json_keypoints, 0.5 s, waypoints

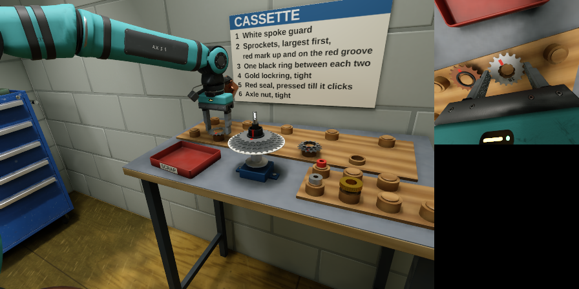R 745 251 50, 0 0 -100, -54 84 0, 73. Base. Camera 473 -503 351, 30 86 -41, 93 -37 -10
{"arm": {"points": [744.5, 250.2, 169.5, 769.6, 211.4, 49.4, 719.6, 289.7, 49.6]}, "base": [0.0, 0.0, 0.000]}

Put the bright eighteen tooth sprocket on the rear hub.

{"arm": {"points": [748.2, 102.1, 305.5, 768.0, 64.5, 185.5, 728.5, 139.5, 185.5]}, "base": [-0.2, 0.0, 0.000]}
